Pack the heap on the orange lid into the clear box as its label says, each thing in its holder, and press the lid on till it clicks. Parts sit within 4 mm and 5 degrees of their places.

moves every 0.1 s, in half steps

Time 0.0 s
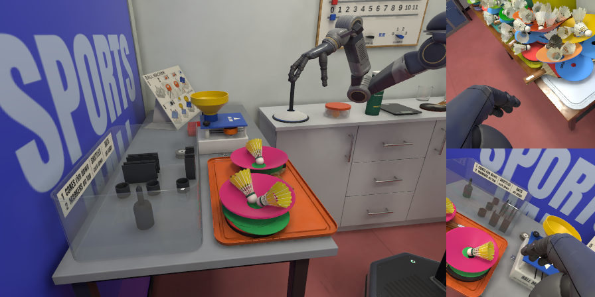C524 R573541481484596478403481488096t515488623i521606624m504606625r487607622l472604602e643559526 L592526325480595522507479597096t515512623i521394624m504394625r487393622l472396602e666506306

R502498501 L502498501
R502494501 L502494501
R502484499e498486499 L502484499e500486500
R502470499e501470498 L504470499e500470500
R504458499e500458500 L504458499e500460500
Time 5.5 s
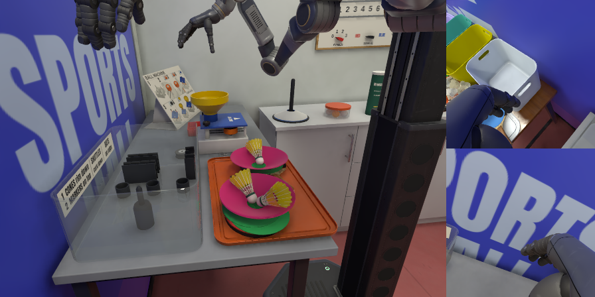C524 R473510500480596481402481507096t515488623i521606624m504606625r487607622l472604602e551528532 L463496344484595526526479594096t515512623i521394624m504394625r487393622l472396602e531476311

hold
hold
hold
hold
Rr500497501
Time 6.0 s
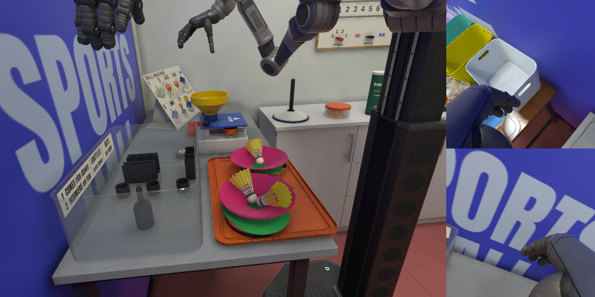C524 R473510500480596481402481507096t515488623i521606624m504606625r487607622l472604602e551528532 L463496344484595526526479594096t515512623i521394624m504394625r487393622l472396602e531476311

Ri501500500m501500500r500476499l501488505
Ri502500500m502500500r501442481l505457504
Ri502500500r502441455l507438480
Rr503465451l505452456
Rl502480459
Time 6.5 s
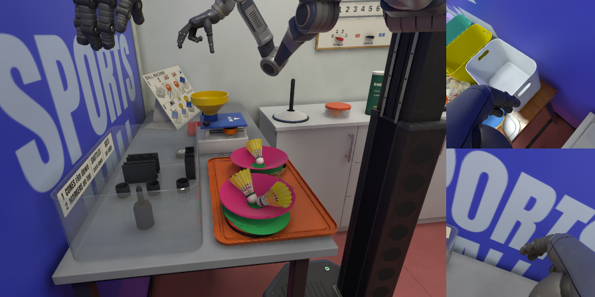C524 R473510500480596481402481507096t515488623i523605624m506606625r490540575l479537574e551528532 L463496344485595526526479594096t515512623i521394624m504394625r487393622l472396602e531476311

Rl500499478
Rl500501493
R504508487497500497500t500505501i500491501m500494500r500501496l501501496 L505504497501508498500e508498494
R512534451488498490500t500512501i500485501m500488500 L518520495505528495500e530498475
R521556421480496484500t500512501i501487500m500488500 L528534489508546494500e549508460
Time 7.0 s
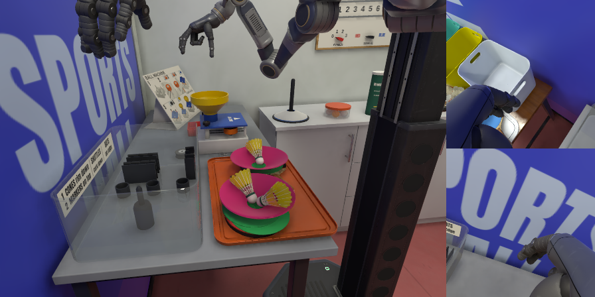C524 R475516493485596475401486507084t515497624i523593625m506597625r490540567l479539560e550531530 L465499344491595530538476589096t515512623i521394624m504394625r487393622l472396602e535476308

R525562407475496478500t500513500i501489500m500488500r500500499 L531536488508554494500e553514459
R525562407474496474500t500512500i500488500m500488500 L526532489507554498500e547522466
R522564409473496471500t500512500i500488500m501488500 L523526492508554502500
R521566410471498471500t500512500i500488500m501488500 L520524495507556506500
R523566411475500472500t500511500i500488500m500488500 L520524495504556507500
